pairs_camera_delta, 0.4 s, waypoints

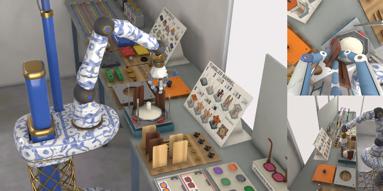R 83 -32 2260, 3 83 55, -78 37 -51, 25, tips 0 -23 146, 17 10 146, -16 10 146. Base. Camera 1349, 0 -85 -53

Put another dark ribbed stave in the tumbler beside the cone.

position x=+0 y=-5 z=-3 rotation rx=+0.1 ry=+0.0 rz=+0.1 grip=+7 thumb thumb_x=+0 thumb_y=-2 thumb_z=+0 index index_x=+5 index_y=+3 index_z=+0 middle middle_x=-5 middle_y=+2 middle_z=+0 | base forward=+0 left=+0 turn_left=+0.0
